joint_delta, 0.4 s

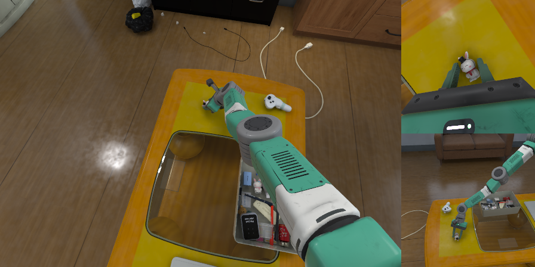R joints 59 52 87 18 -36 -42 -87, 294 -584 21, 45 -24 -86, -35 -93 8, 42. Torso joints 10. Base. Camera 213 -58 851, 9 -40 -91, -97 -22 0

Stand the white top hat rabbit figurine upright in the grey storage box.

R505501497491496504504496 B500500500
